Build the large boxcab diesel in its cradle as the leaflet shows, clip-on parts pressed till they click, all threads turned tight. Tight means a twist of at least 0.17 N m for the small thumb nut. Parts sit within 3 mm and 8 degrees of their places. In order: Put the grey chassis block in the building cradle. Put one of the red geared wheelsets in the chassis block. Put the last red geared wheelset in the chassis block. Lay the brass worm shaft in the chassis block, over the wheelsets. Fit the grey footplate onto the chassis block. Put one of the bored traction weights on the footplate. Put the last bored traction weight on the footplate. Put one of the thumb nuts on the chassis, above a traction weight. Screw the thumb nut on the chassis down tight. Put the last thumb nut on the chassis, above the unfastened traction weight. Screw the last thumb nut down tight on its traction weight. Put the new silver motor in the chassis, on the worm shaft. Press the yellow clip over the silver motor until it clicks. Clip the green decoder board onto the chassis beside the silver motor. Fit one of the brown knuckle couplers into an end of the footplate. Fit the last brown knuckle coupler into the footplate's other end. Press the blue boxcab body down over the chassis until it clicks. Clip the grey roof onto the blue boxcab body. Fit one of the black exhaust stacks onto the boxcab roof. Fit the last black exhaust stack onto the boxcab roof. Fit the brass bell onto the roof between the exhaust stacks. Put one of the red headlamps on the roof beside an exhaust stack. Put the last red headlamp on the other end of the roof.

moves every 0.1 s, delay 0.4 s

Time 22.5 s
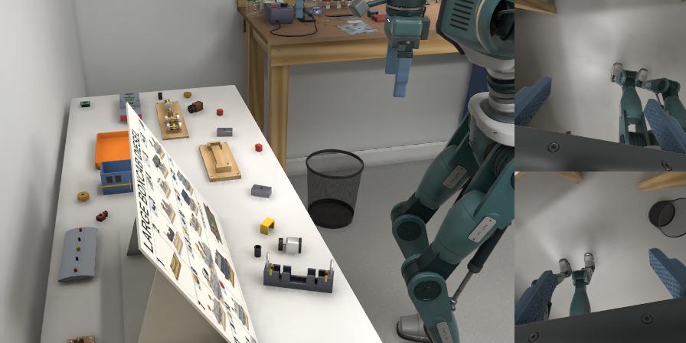C530 R534608677499600500508500600110e604564703 L566596495499600500508500600110e625549449

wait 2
L498501500500500501500
L496501499500501502500
L494502498501502503500e502502499
L492503498501502505500e504502499
L489504498501503506500e504503498
L487504497501504507500e503505498
L484504496501505509500e504506498
L482505496501506510500e505508497
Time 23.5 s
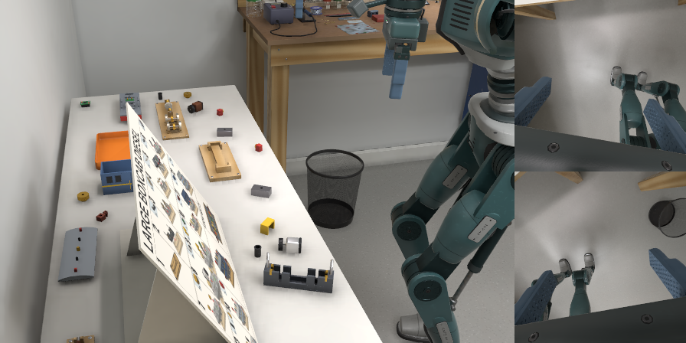C530 R534608677499600500508500600110e604564703 L563597494495600501510499599110e625549449

L480505496501507511500e505508497
L478504496500508513500e505507498
L477503496499509514500e504508498
L475503496499511515500
L473502497498512516500
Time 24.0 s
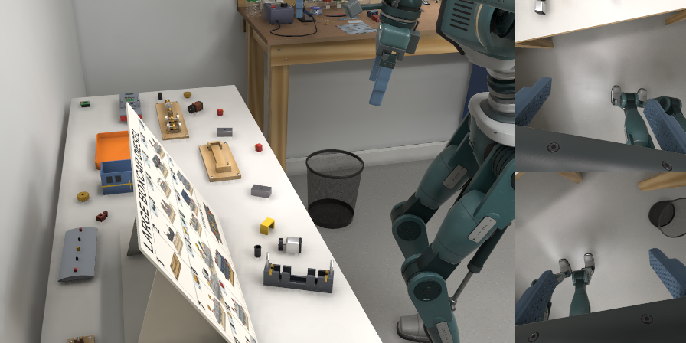C530 R534608677499600500508500600110e604564703 L555599493479598504520500598110e627552448

L473500498496513517500e504511497
L473499500495514518500e503513497
L472497502494515519500e500513498
L472496505493516520500e500512498
L473494508492518521500e500513498
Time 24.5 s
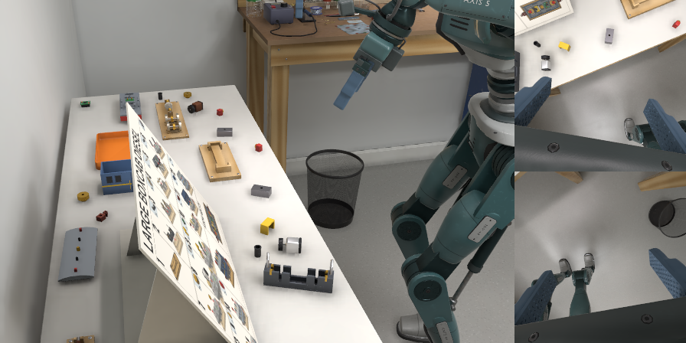C530 R534608677499600500508500600110e604564703 L541601490454588509538511592110e630557447

L475492512490519522500e499513498
L477490516488519523500e497512498
L480488520487520524500e495511499
L482483524486521526500e495509499
L487479529485523528500e495508499
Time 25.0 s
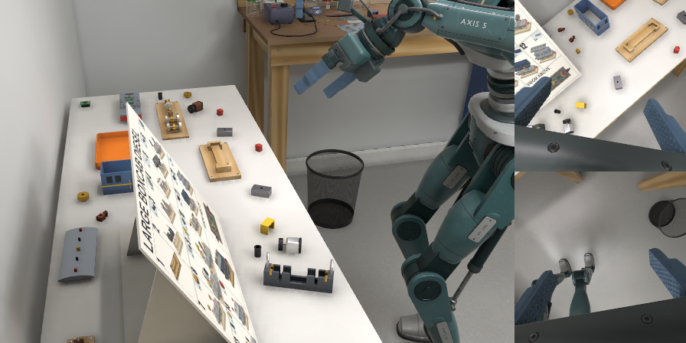C530 R534608677499600500508500600110e604564703 L526598493428567517555540573110e630565445

L493478534484524530500e495507499
L500478538483524531500e493507500
L508479542483525532500e493506501
L515480543482526533500
L518475539477525538500
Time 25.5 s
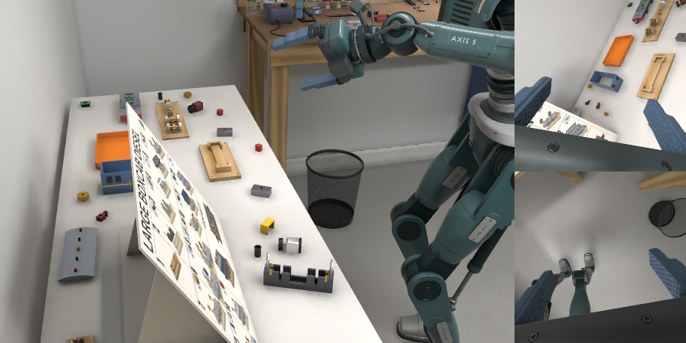C530 R534608677499600500508500600110e604564703 L516589506413533537545583534110e627571445

L519470533472523545500
L524474529470522548500e492500501
L529484528470523547500e492500501
L532496525469523546500e491502501
L532509520469523544500e491503501
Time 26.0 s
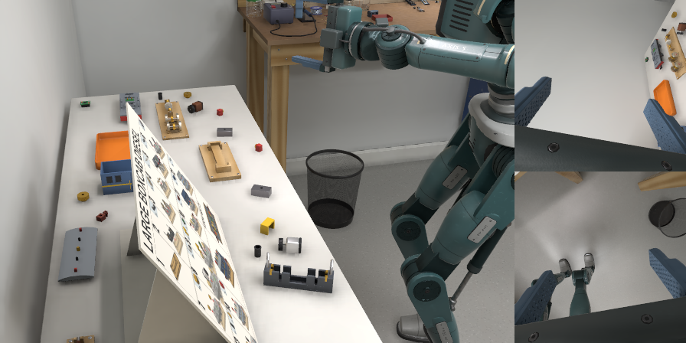C530 R534608677499600500508500600110e604564703 L523576528428499570484598485110e623574446

L531518514470524542500
L529526507470524539500
L526533500470524537500
L521537492470524534500
L516538485470524530500
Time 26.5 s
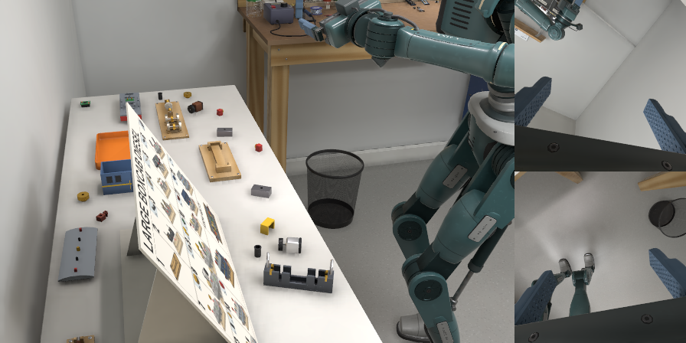C530 R534608677499600500508500600110e604563703 L539573542468502595410529469110e619575446

L510538478471523526500
L506536471471523523500
L503533466472522520500
L499528463473520517500
L497523462474519514500
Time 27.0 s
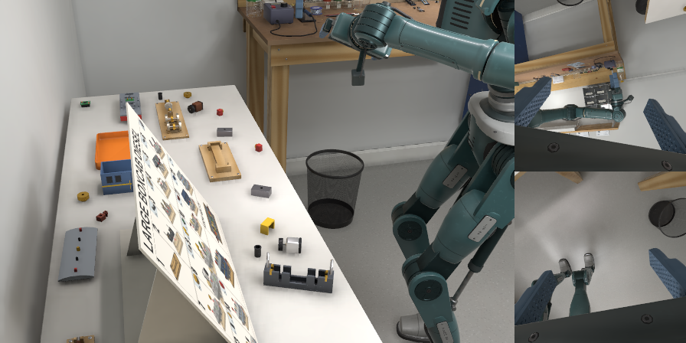C530 R534608677499600500508500600110e604563703 L551592538497547588410460518110e614576447

L496518461476517511500
L495514461477515509500
L495509462478513507500
L495505465481511505500
L495503469483509504500
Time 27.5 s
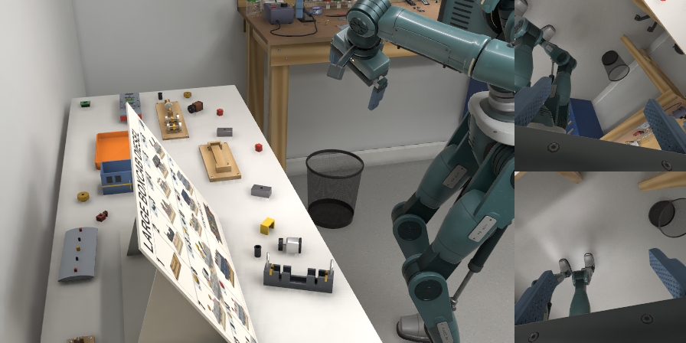C530 R534608677499600500508500600110e604563703 L551608518503585553443458571110e611577448

L496501472484508503500
L496499475487507502500
L497498480489505501500
L498498484491504500500
L499498488494503500500
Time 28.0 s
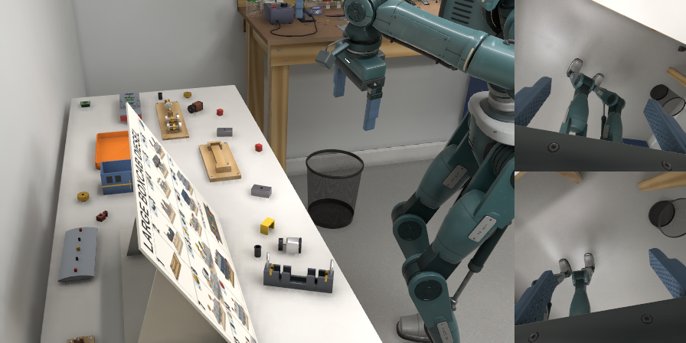C530 R534608677499600500508500600110e604563703 L548612499501598518465484592110e609577449

L499499493496501500500
hold
L500500500
hold
hold
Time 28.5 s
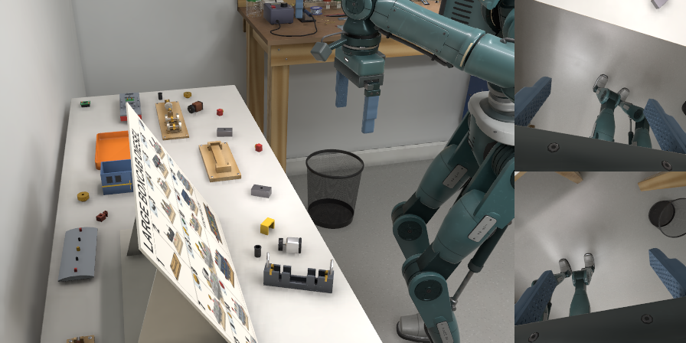C530 R534608677499600500508500600110e604563703 L547611489500600501473499596110e607577449

hold
hold
hold
L500501501
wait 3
B503499501
B510498504
L499500500 B519496509
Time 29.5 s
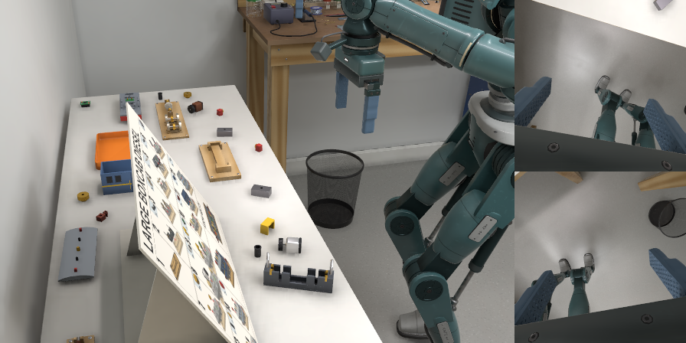C530 R534608677499600500508500600110e604563703 L547611489500600500473500596110e607577450

B529494513
B537492517
B545491520
B552490523
B557489525
B561488527
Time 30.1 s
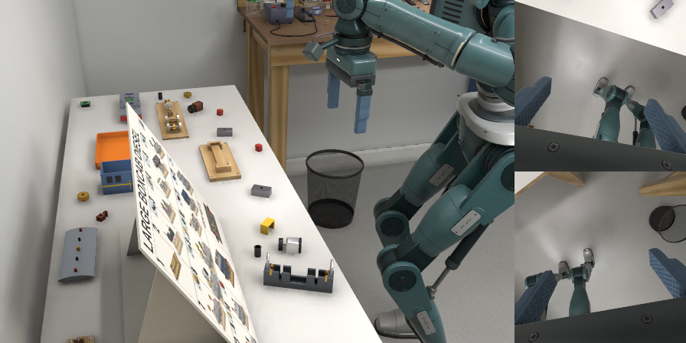C530 R524607676499600500506500600110e593563704 L542611489500600500470500596110e603577451

B564488529
B566488529
B566487529
B564487529
B561488528
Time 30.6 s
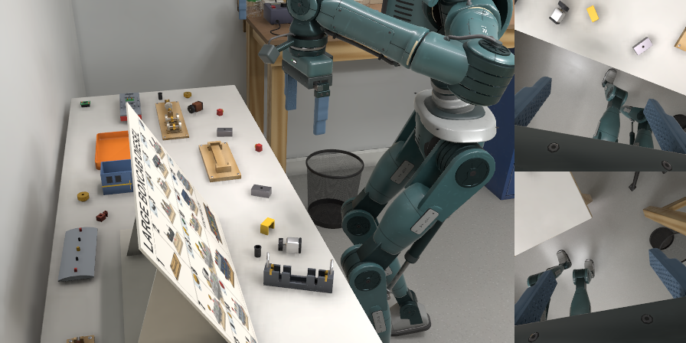C530 R486608672499600500497500600110e553563706 L521611487500600500462500592110e586577454

B557489525
B551490523
B544492520
B537493517
B529494513
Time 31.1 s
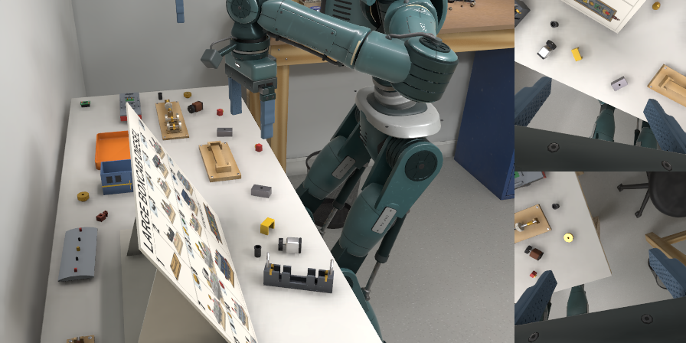C530 R441608662499600500486500599110e504563703 L497611482500600500452500588110e564577457

B520496509
B510498504
hold
hold
hold
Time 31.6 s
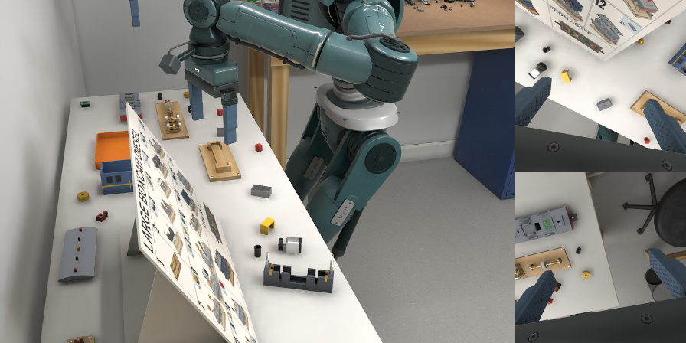C530 R412608652499600500478500598110e472563698 L481611477500600500445500584110e550577457

hold
hold
hold
hold
L513513485500478500489
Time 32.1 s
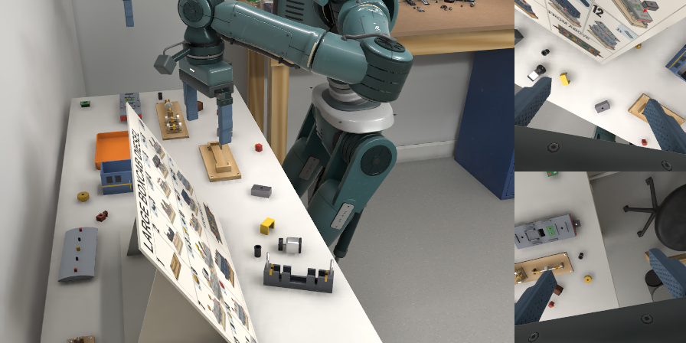C530 R410608651499600500478500598110e469563697 L480611476500600500445500583110e549577457

L525525471500456500478
L531529466500449500500
L531529466499449500478
L530529466499449500500
L530529466499448500485
L530529466500448500500
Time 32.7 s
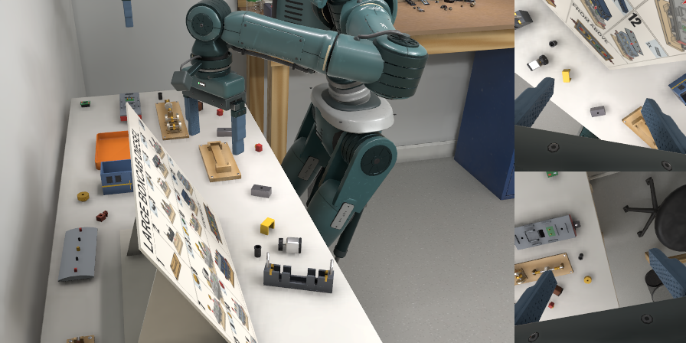C530 R410608651499600500478500598110e469563697 L485617470500600500421500561099e557575457

L530528467500449500487e518492506
L529528467499449500500
L529529467499449500487
L530529467499449500500
L528526469499452500500
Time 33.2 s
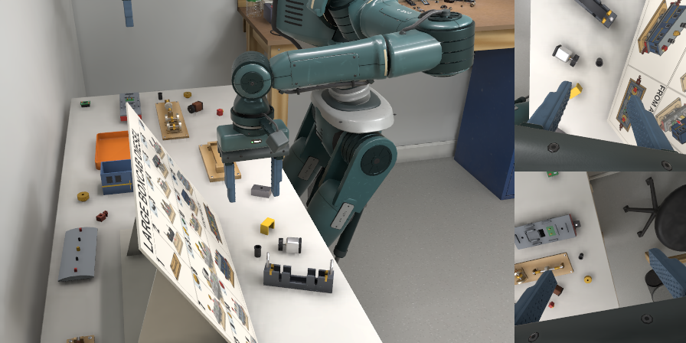C530 R410608651499600500478500598110e469563697 L501633451500600501406500467066e575567460

L517516481499471500500
L505505494499491500500
hold
hold
hold
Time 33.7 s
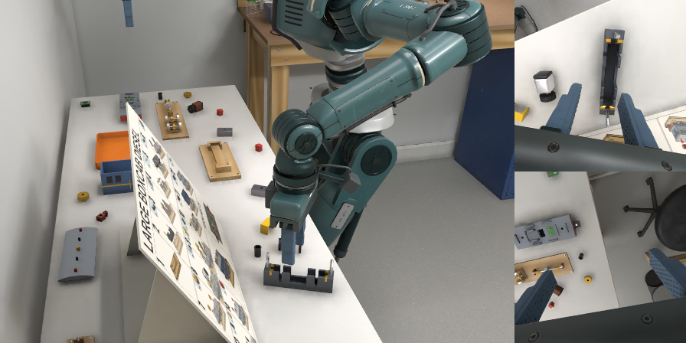C530 R410608651499600500478500598110e469563697 L518649433500600501475501403044e579564462

hold
L500499499
hold
hold
hold
L499514500
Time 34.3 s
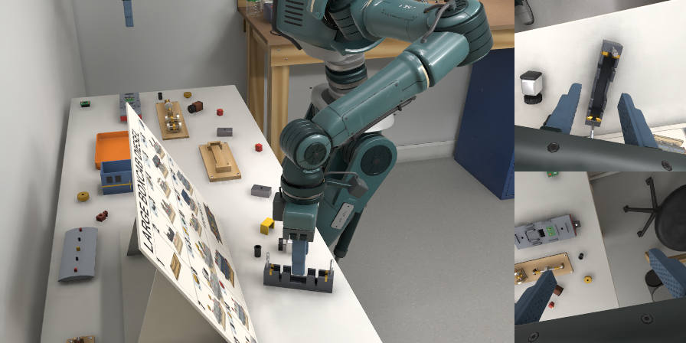C530 R410608651499600500478500598110e469563697 L519650431500600500483500402044e579564462

L499527499500499501500
L499527499
L500519500
L500510501
L500503500
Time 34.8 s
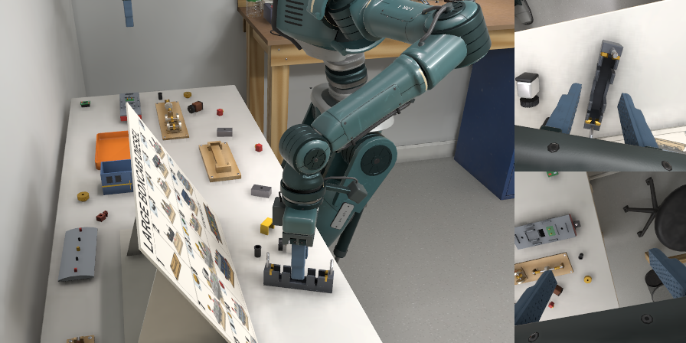C530 R410608651499600500478500598110e469563697 L519654431499600500483500402044e578564462

hold
L500500500500500500460
L500500500501500500460
L500500500500500500461
hold
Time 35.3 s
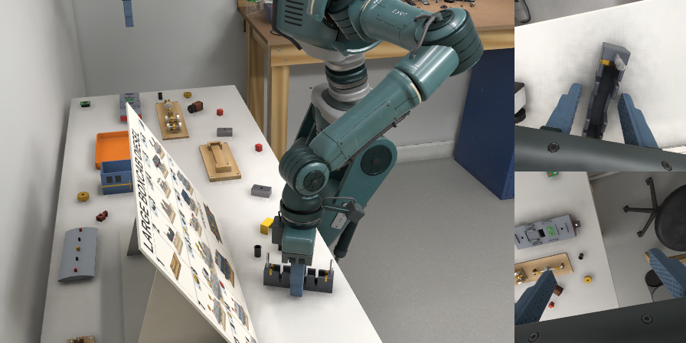C530 R410608651499600500478500598110e469563697 L518661431499600500483500401044e575567460

hold
hold
hold
hold
L500487500
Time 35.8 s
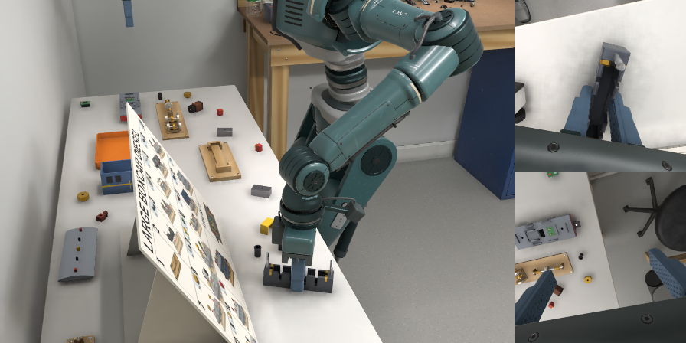C530 R410608651499600500478500598110e469563697 L518661431499600500483500401021e575567460

L499475503500501500500
L494476517500505500500
L489484534500511500500
L485492546501515500500e505499502
L483497551501516500500e499505499
L482499553501516500500
L482499554500517500500
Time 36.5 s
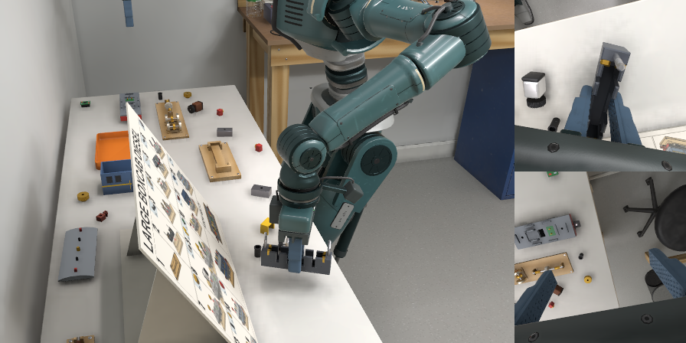C530 R410608651499600500478500598110e469563697 L517653436499600500478499403021e578564462

L483500555500517500500
L482499554501517500500
L483499554501517500500
L483500554500517500500
L482500554500517500500
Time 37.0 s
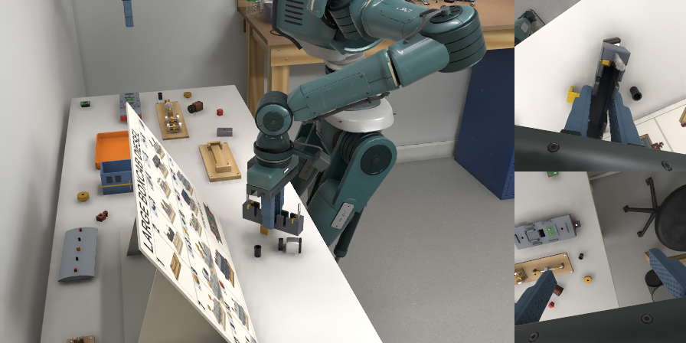C530 R410608651499600500478500598110e469563697 L507651465499600500448499414021e577566461

L482499554501517500500
L482499554501517500500
L482499554500517500500
L482499554500517500500
L483500554500517500500e442526516
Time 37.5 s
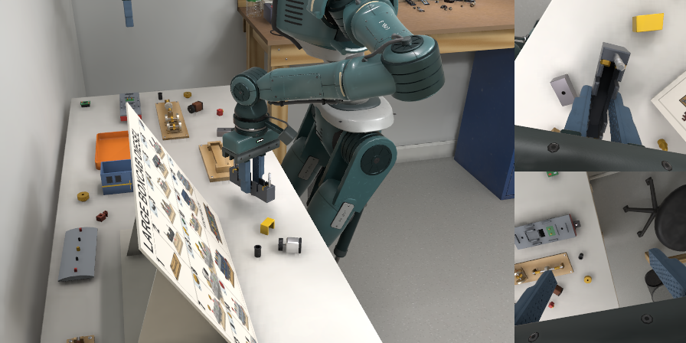C530 R410608651499600500478500598110e469563697 L498651495500600500423500436021e562576457

L483500554500517500500e441523522
L484499550500516500500
L491499531501510500500
L497499510
hold
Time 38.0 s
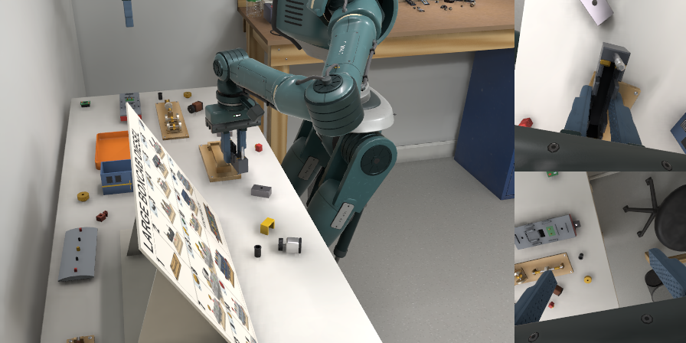C530 R410608651499600500478500598110e469563697 L488651525500600499406500465021e533593462

hold
hold
hold
L491506505
L482511510499500500500
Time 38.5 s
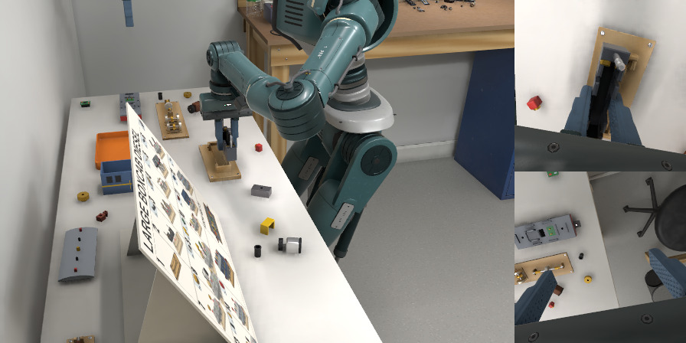C530 R410608651499600500478500597110e469563697 L484651536500600500403500476021e519599469

L486510508
L495507503
L500507500
L501507500
L500505500
L500501500
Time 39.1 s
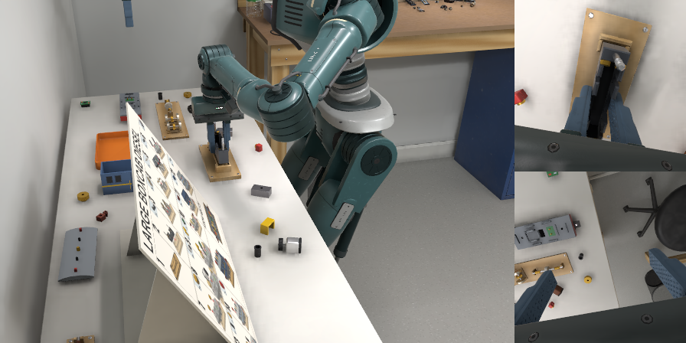C530 R410608651499600500478500598110e469563697 L479654539500600499403500476021e514601473

hold
hold
L500501500500500500517
hold
hold
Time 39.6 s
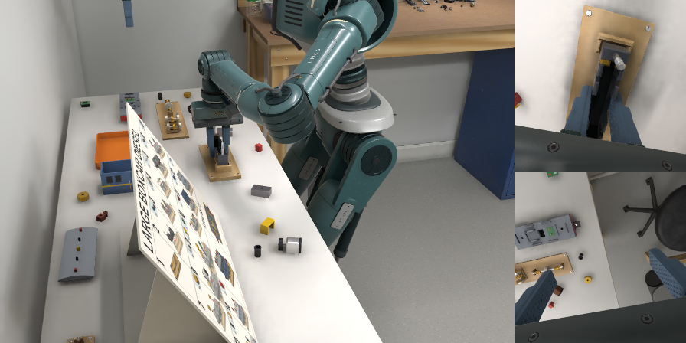C530 R410608651499600500478500598110e469563697 L479657539500600499403500476021e515602473

hold
hold
hold
L499488506
L496477515500500500506
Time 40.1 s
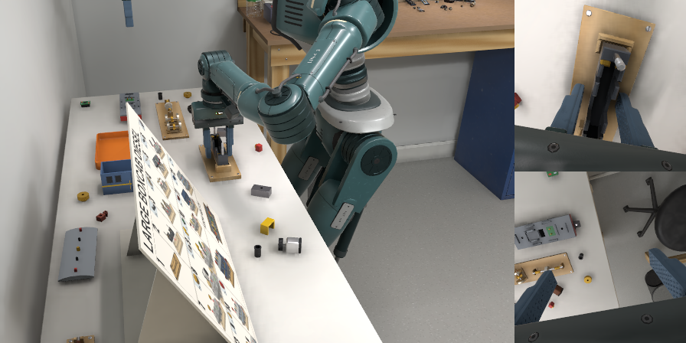C530 R410608651499600500478500598110e469563697 L479657539500600499403500476038e515603473

L492480532
L489489546500500500508
L487493553
L485494554500500500504
L480494553
L475494550501500500500
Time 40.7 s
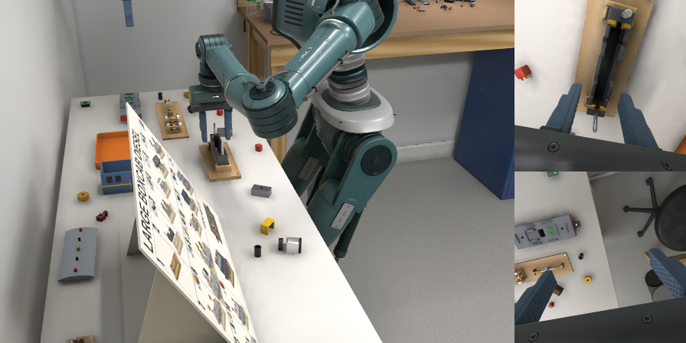C530 R410608651499600500478500598110e469563697 L477650549500600499403500476048e507602478

L466495543
L458495535
L452496529
L452497524
L469498514
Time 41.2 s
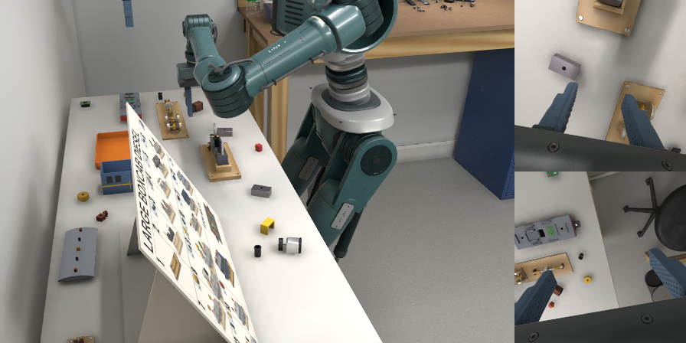C530 R410608651499600500478500598110e469563697 L465647577501600499403500476053e487604504

hold
hold
hold
hold
hold
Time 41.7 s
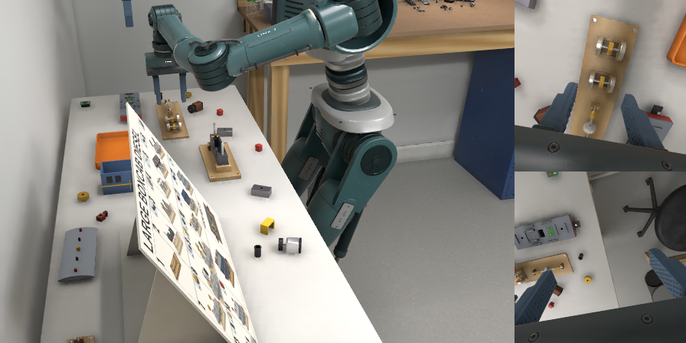C530 R410608652499600500478500598110e469563697 L445645590501600500403501476053e479598524

L499516501
L499532502
L499533502
L500525501
L500514501
L500504500
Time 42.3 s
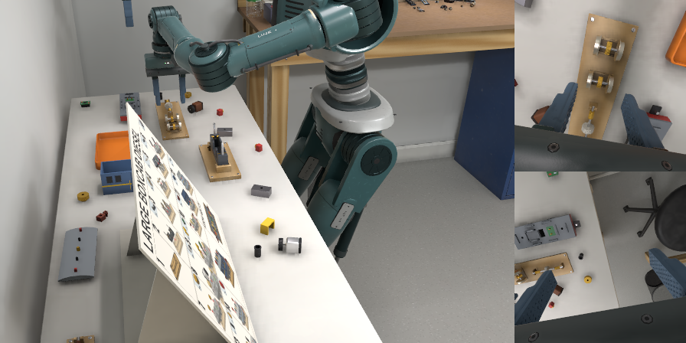C530 R410608651499600500478500598110e469563697 L445648590500600500403500476053e480599524

hold
L500499500500500500460
L500499500500500500460
L500500500500500500460
L500500500500500500460
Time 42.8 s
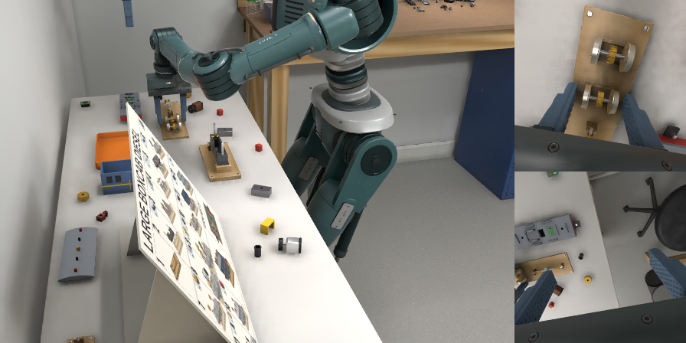C530 R410608651499600500478500598110e469563697 L444659590500600500403500476053e481604525

L500500500500500500490
L500500500500500500490
L500500500500500500490
hold
hold
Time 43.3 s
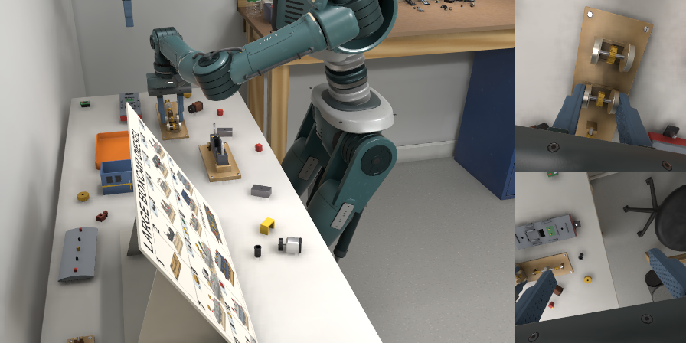C530 R410608651499600500478500598110e469563697 L445659590500600500403500476036e481604525

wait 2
L500487500
L501474499
L504467493
L510467486
L518474474e505497471
L525482464e509495459
L530487459e512489453
L532489458e516490453
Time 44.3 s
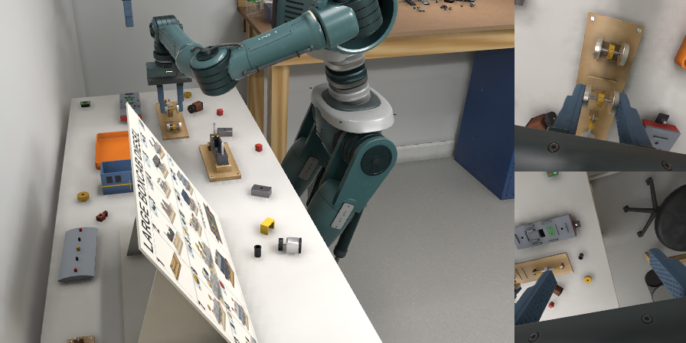C530 R410608651499600500478500598110e469563697 L445649589500600500403500476036e480600523

L532490457e521495455
L531490456e524489455
L531492458e526483456
L529495461e529487460
L523504469
